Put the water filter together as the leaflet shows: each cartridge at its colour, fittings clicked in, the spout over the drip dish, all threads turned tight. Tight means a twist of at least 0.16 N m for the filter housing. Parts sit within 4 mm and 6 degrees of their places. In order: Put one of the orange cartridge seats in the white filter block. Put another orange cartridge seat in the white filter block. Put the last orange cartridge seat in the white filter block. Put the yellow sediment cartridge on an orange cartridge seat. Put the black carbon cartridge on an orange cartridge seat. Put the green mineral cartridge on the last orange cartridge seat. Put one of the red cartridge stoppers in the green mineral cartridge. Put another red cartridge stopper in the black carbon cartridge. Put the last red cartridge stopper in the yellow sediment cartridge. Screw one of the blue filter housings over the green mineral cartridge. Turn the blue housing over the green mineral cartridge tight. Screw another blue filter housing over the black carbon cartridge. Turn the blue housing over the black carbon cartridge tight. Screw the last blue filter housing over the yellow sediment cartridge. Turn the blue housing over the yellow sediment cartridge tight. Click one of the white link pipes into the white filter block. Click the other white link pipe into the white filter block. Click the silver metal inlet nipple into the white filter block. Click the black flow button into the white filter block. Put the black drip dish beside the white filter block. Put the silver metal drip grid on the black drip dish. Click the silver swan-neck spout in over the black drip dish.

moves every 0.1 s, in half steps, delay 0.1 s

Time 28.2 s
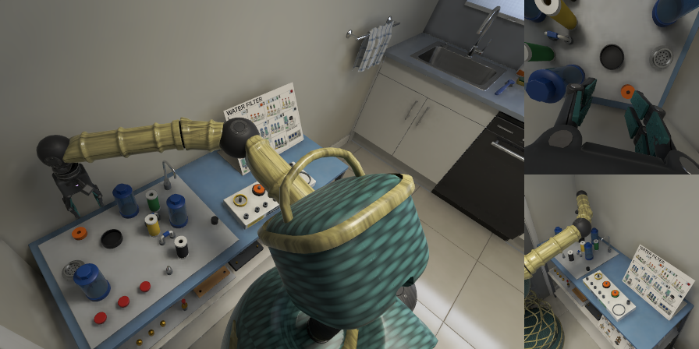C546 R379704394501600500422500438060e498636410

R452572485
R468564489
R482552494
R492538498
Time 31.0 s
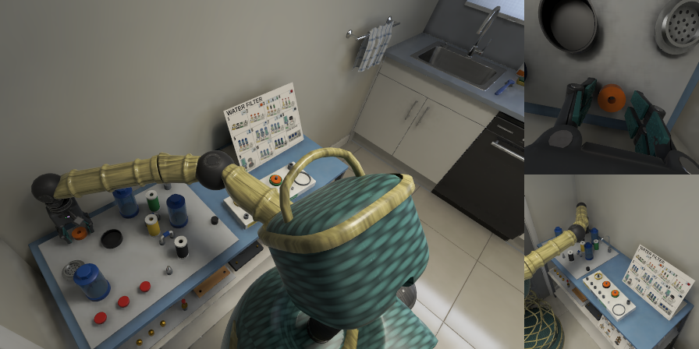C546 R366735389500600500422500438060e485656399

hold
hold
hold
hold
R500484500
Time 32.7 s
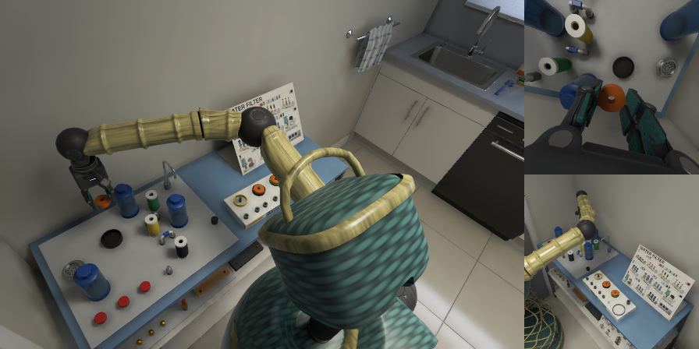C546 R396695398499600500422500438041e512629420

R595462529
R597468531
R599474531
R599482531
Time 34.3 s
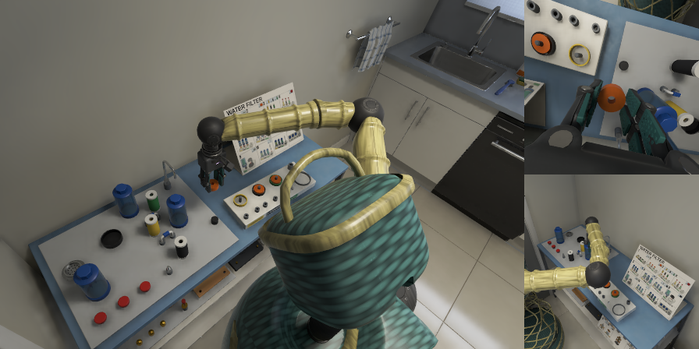C546 R481699425500600500422499438041e598627442

R585550526e586534492
R575548522
R562544518
R544536513
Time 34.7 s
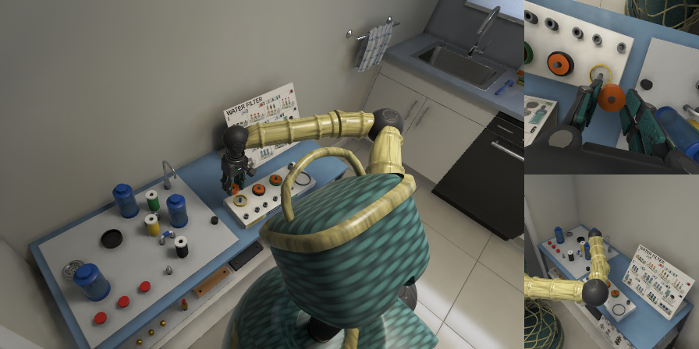C546 R499710431500600499422499438041e617634441

R530528509
R518522504
R508516502
R502510500
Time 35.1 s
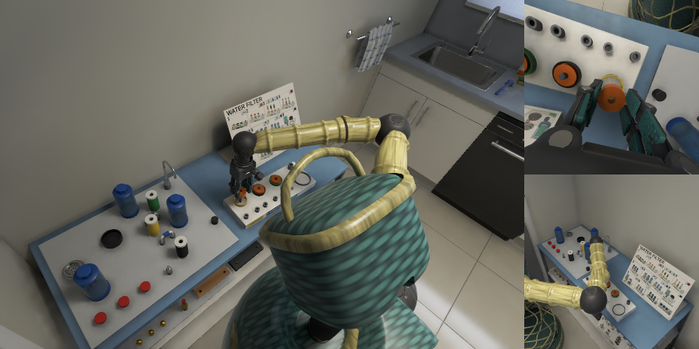C546 R505716432500600500422500438041e624638439

R500504500
hold
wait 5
R498500498
hold
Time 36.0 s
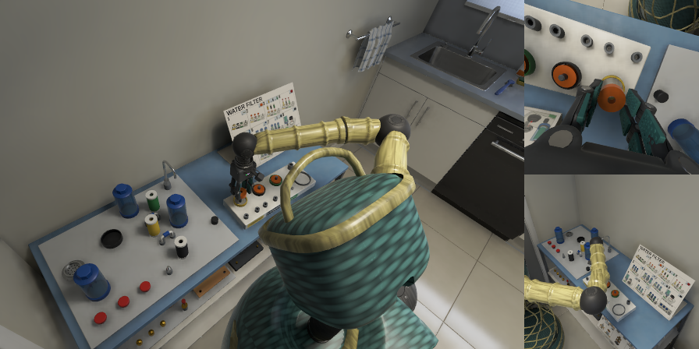C546 R505717433500600500422500438041e624638439

hold
hold
R500508498
R500516498
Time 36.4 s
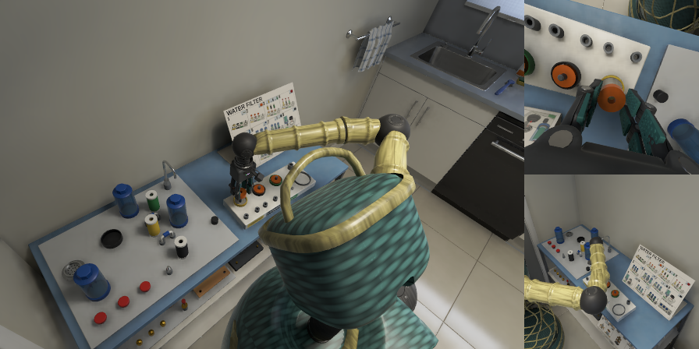C546 R505718432500600500422500438041e624638439

R500522500
R500522500
R500524498
R498524498
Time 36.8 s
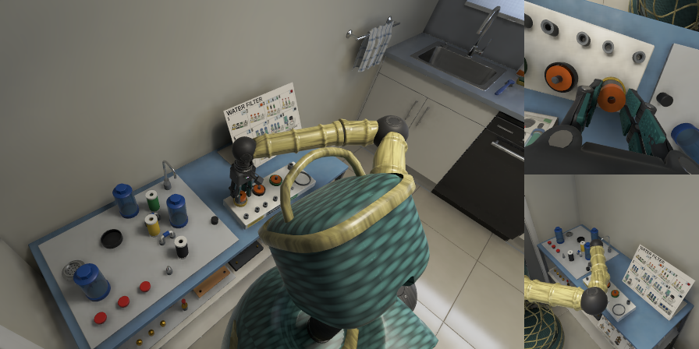C546 R505722432500600500422500438041e623640440

R498528500
R498520498
R498512498
R498506498
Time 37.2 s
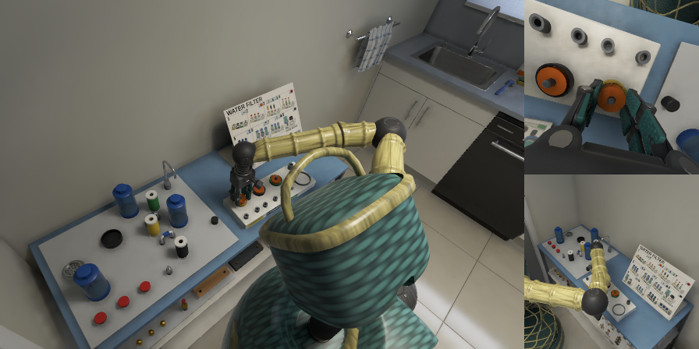C546 R505727432500600500422500438041e623642440

hold
hold
hold
R498498500500500500519
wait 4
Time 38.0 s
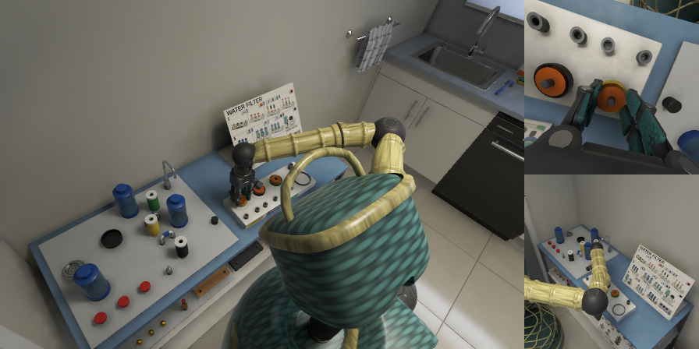C546 R505728432500600500422500438041e623642440

hold
R498500498
hold
R500492500
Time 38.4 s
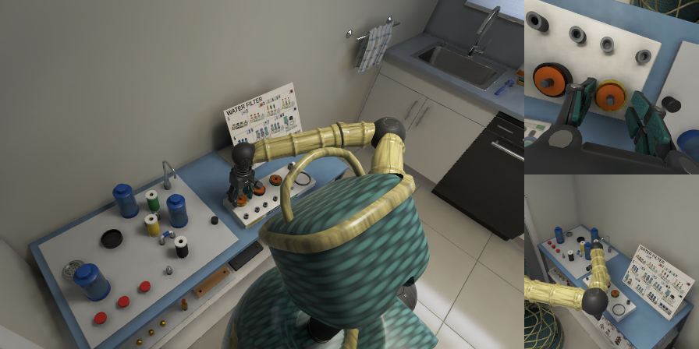C546 R505728432500600500422500438060e622642440

R500478500e506498498
R494460496
R484446492
R466438483
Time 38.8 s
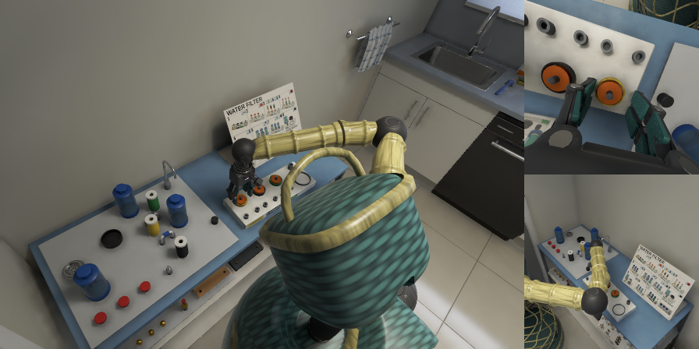C546 R504721432500600500422500438060e623641440

R447434475
R431438466
R421446462e418468510
R417452460500498500497e416478510
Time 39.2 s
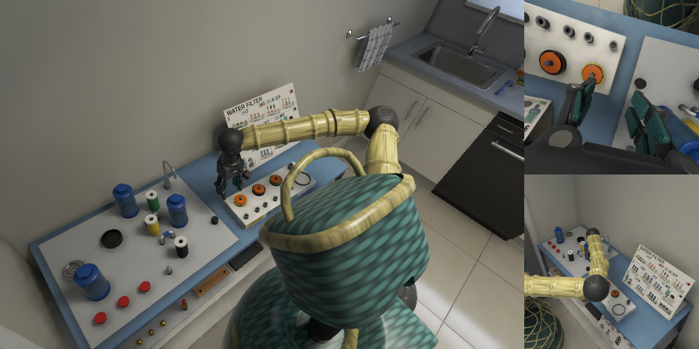C546 R492708426500600500422500438060e612633441

R415458460500500500497
R413462458
R411464458
R411468458
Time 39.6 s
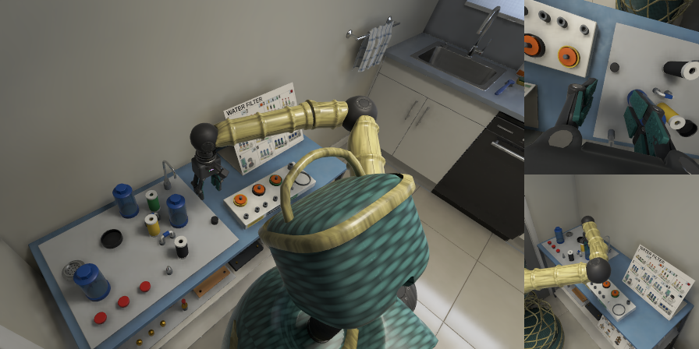C546 R473698416501600500422501438057e592627443

R411474458
R411482456e406492490
R409488456
R407502456
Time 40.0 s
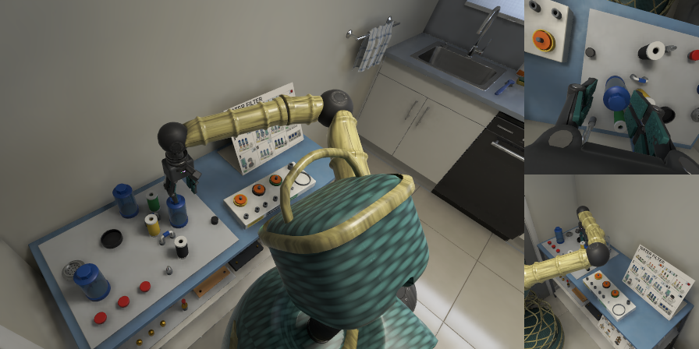C546 R453693407501600500422501438057e571622440

R411520458
R421536462
R435544468
R453544477
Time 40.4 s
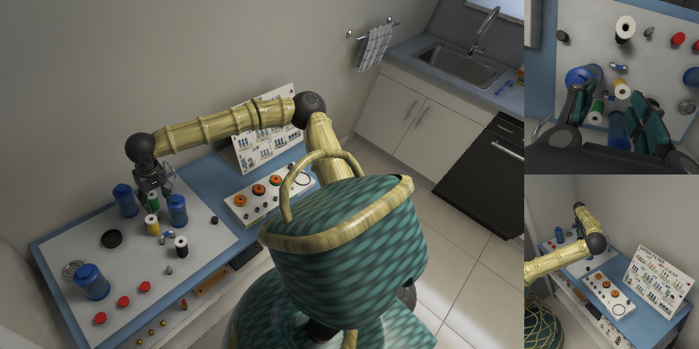C546 R434698398501600500422501438057e550623436

R472540485
R486530494
R494522498
R498516500
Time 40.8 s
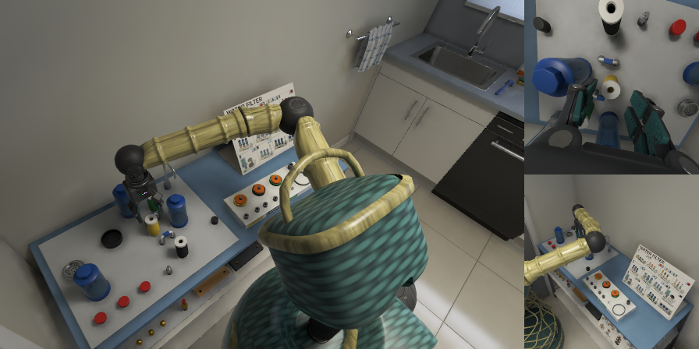C546 R429706395501600500422500438057e541628435

hold
R502502500
hold
hold
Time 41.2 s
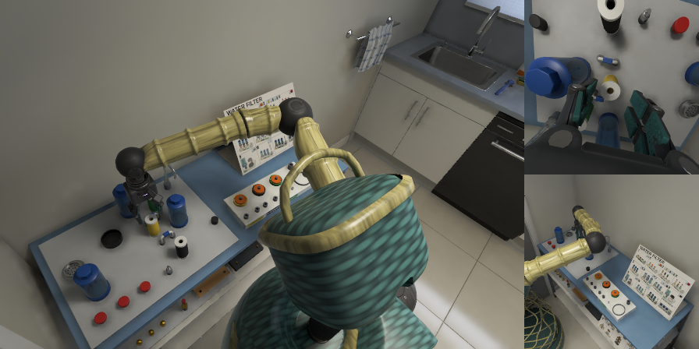C546 R429708395500600500422500438057e541629435

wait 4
R500502500
hold
hold
hold
R502510500
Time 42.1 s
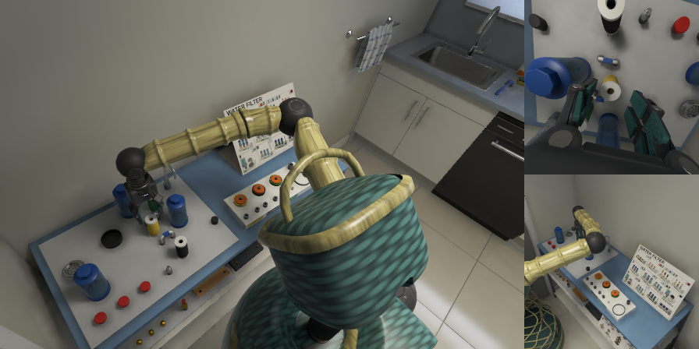C546 R429708395500600500422500438057e541629435

R502520502
R500524502
R500524502
R500530500
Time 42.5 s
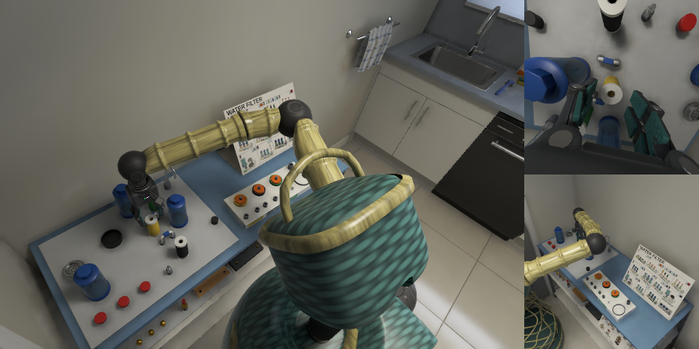C546 R429712395500600500422500438057e541631435

R500534500
R500530500
R500522500
R500514498
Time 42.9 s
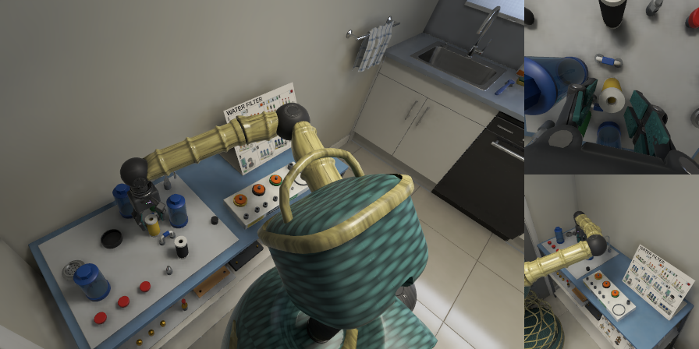C546 R429719395500600500422500438057e540634436

R500508498
R500504500
hold
R500500500500500500465
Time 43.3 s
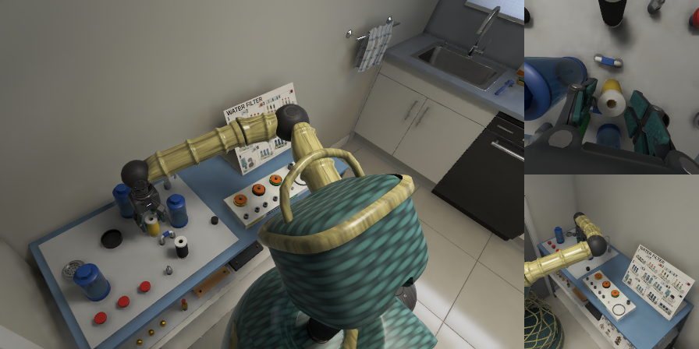C546 R429721395500600500422500438057e539635436

hold
hold
hold
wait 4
R500486500
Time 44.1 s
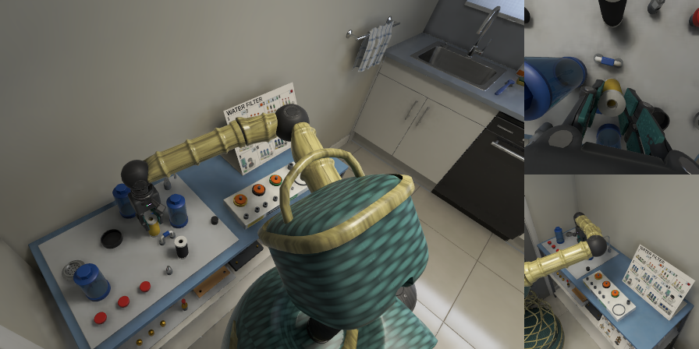C546 R429721395500600500422500438035e539635436

R500468500
R502448500e510480500
R504432498
R508416498
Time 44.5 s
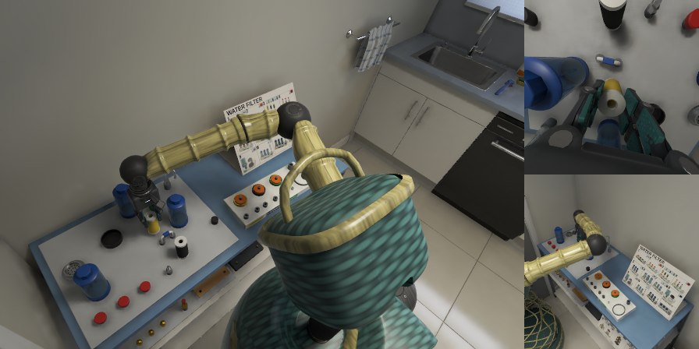C546 R429714395500600500422500438035e541633436

R514404498
R522400497
R532404493
R550414491
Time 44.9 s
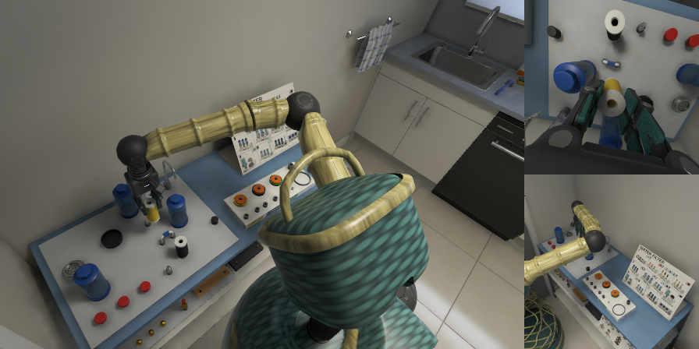C546 R432694395500600500422500438035e546622435

R566426492
R582448494
R594470502
R598492517
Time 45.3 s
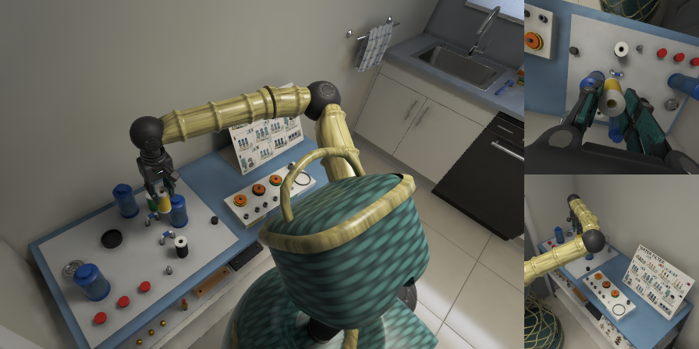C546 R446678393500600500422500438035e560613435

R595506533e600516519
R591518544e600526517
R587526552
R582532558
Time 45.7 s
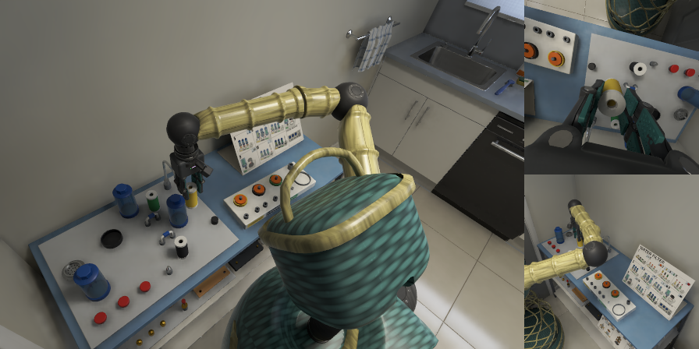C546 R467678400499600500422499438035e582615439

R576534560
R572536562
R572538564
R570538562e584542498
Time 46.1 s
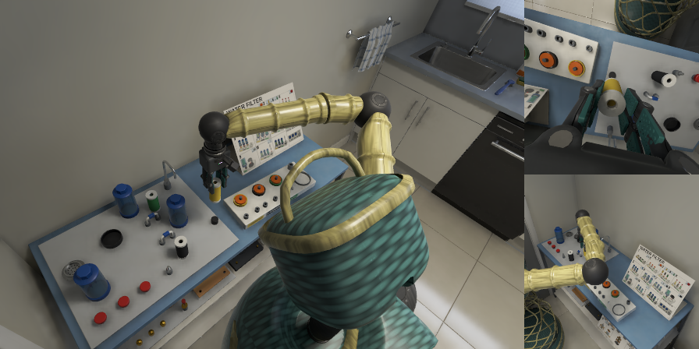C546 R484685413500600499422500438035e602621440

R568542560e578544496
R559542554e566530492
R547538543e554524491
R535532531
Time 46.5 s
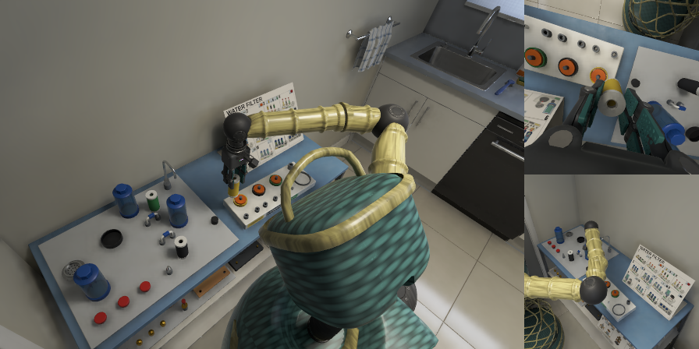C546 R499695427500600499422500438035e619630439

R523528521
R512520512
R506514506
R502508502
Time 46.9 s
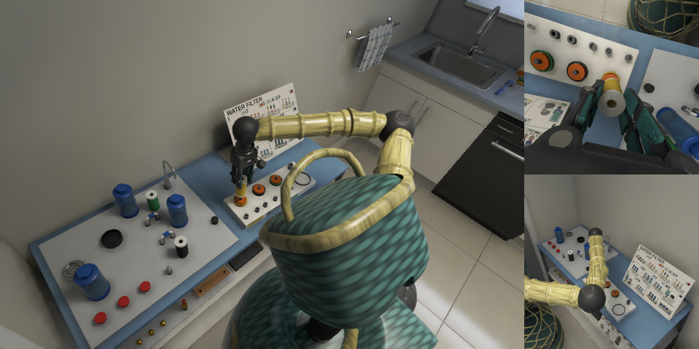C546 R505701432500600500422500438035e625634438

R500504500
R500502498
hold
hold
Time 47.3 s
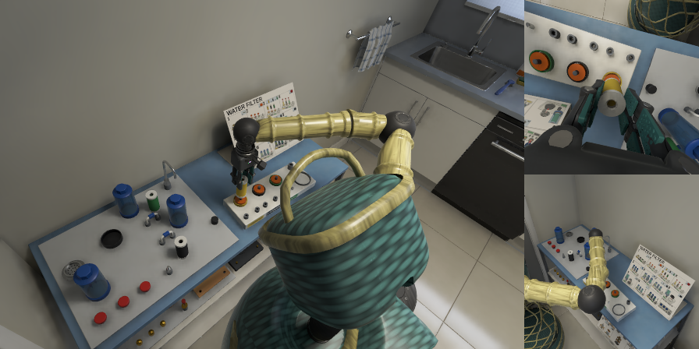C546 R506702432500600500422500438035e626634438

hold
R500508500
R500518500
R500524498
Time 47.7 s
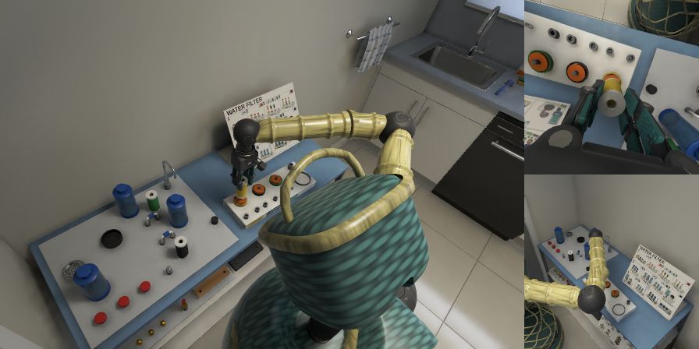C546 R506704432500600500422500438035e626634438

R500522498
R500518498
R498516500
R500512500
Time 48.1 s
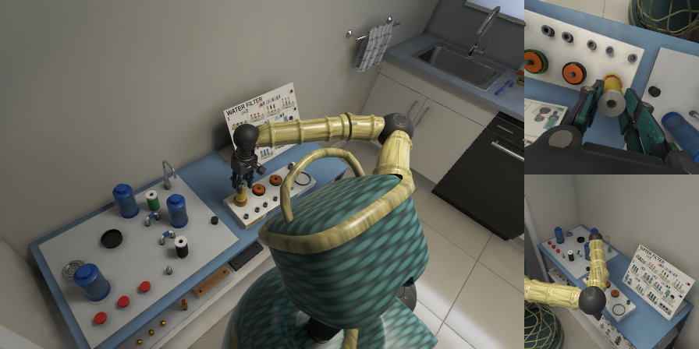C546 R506709432500600500422500438035e626636439

R500506500
R500502498
hold
hold
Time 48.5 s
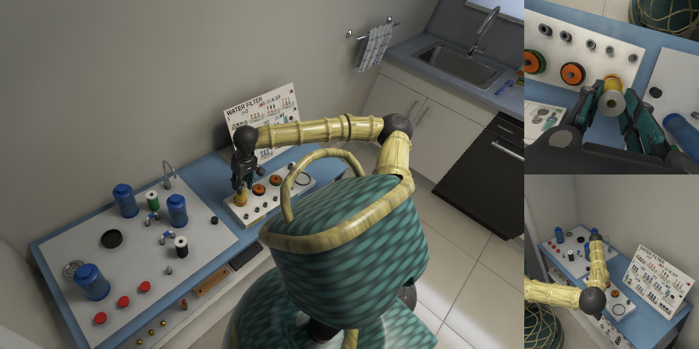C546 R506710432500600500422500438035e625637439

R500500500500500500520
hold
hold
hold
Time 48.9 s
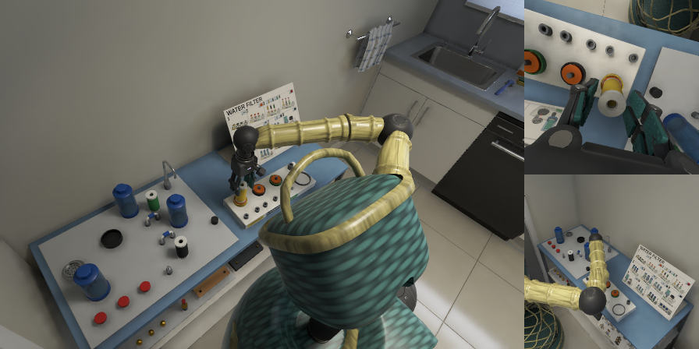C546 R506710432500600500422500438056e625637439

R498498498
R500486498
R500472498
R496454494
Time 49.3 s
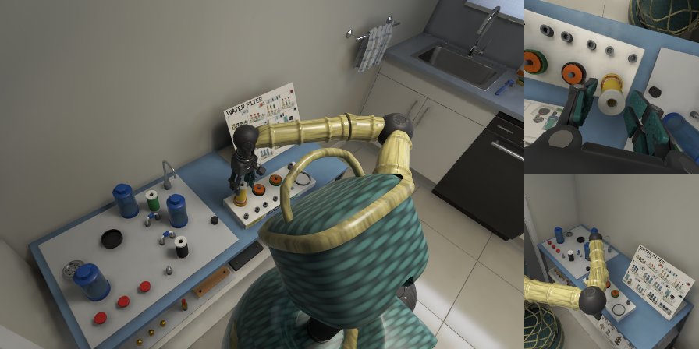C546 R506708432500600500422500438056e625636439

R486442488e492480500
R471440467
R457446449
R444462434
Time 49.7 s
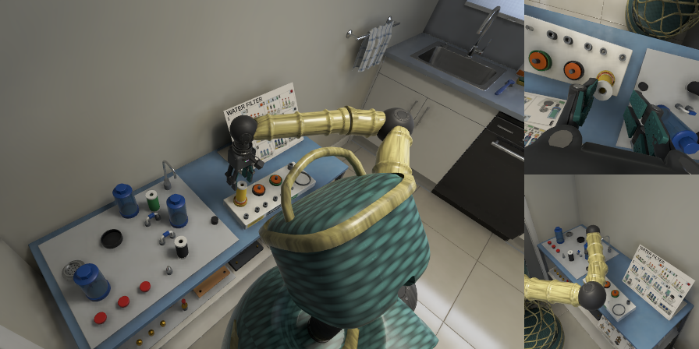C546 R501696427500600500422500438056e623631438

R438482428
R438496426
R438504426e418488510
R438510426e416496510
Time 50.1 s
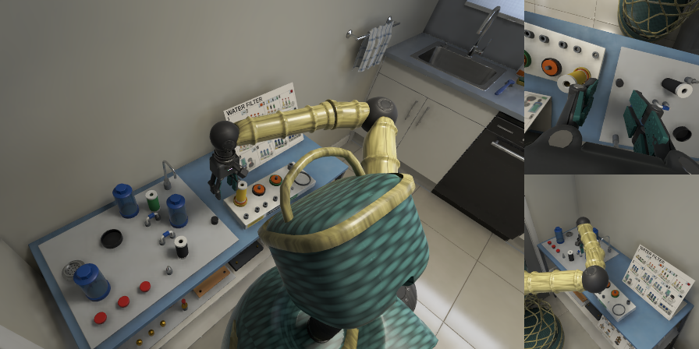C546 R488692411500600500422501438056e607625440

R438516426
R438520426
R438522426
R438522428
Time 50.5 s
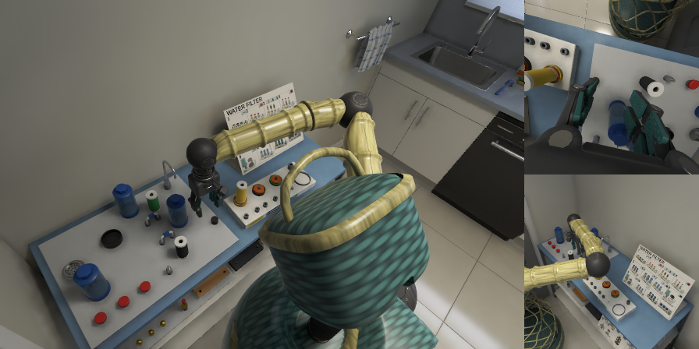C546 R474696395501600500422501438056e587623442

R440526430e410508496
R448528439e420514494
R457528449
R469526463
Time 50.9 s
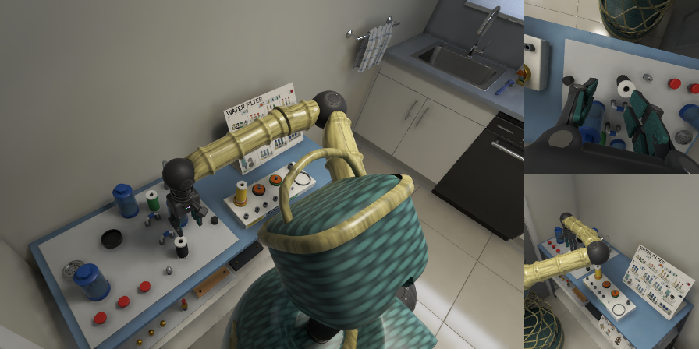C546 R462702380501600500422501438056e567624440

R479524473
R488520486
R494514494
R498508498
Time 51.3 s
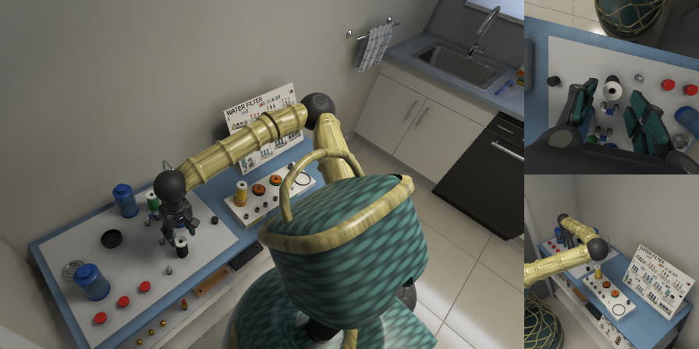C546 R458707375501600500422501438056e558625439

R500504500
hold
R500500500
hold
hold
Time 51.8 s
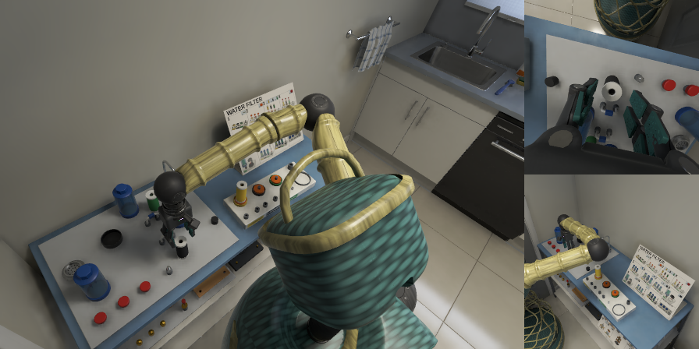C546 R458708375500600500422500438056e557626439

R498510500
R498520500
R498524500
R500524502
